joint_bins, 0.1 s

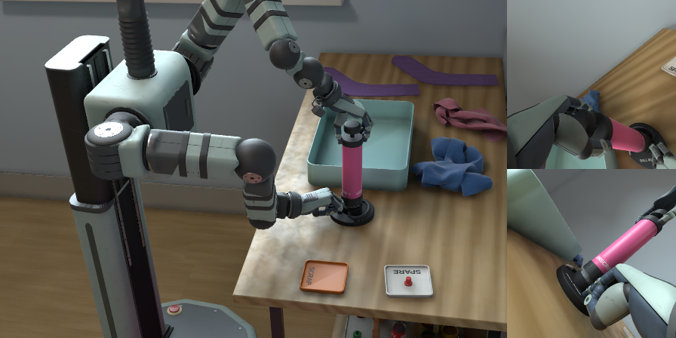R joints 90 -10 24 100 -49 74 -76, 473 103 17, 55 32 -77, 67 37 64, 0, tips 18 37 67, 14 43 105, 5 37 62, -9 34 56. L joints 148 4 38 113 51 -9 30, 505 127 222, 0 0 -100, -89 -45 0, 44, tips 13 -11 105, 18 -67 105, 3 -68 105, -10 -62 102. Torso joints 671. Base. Camera 831 -1401 1158, -30 79 -54, 95 31 -7

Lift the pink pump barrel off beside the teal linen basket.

128 128 128 128 128 128 128 0 128 128 128 128 128 128 128 128 128 128 128 128 128 128 128 128 128 128 128 92 128 128 128 128 128 128 128 128 128 128 128 128 128 128 128 128
